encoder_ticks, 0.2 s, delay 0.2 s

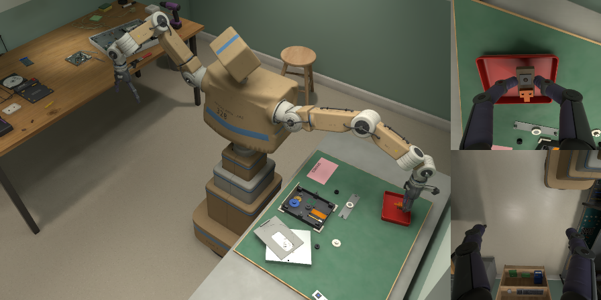R joints -3 147 9 96 -78 55 21, 309 -467 268, 0 0 -100, 0 100 0, 126, tips 0 -74 146, 0 74 147. L joints 17 116 -89 51 -32 61 -99, 0 800 73, 1 -1 -100, 95 32 0, 23, tips 0 20 146, 0 -19 146. Torso joints 391. Base. Camera 1216 833 1386, -56 -44 -70, -61 80 -2
2011,3715,2148,3144,1163,2677,2286,126,0,-74,146,0,74,147,2245,3364,1037,2630,1688,2745,921,23,0,20,146,0,-19,146,391,0,0,2048

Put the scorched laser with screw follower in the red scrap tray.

2011,3715,2148,3144,1163,2676,2287,126,0,-74,146,0,74,147,2254,3352,1030,2631,1693,2728,920,8,0,9,142,0,-3,141,391,0,0,2048
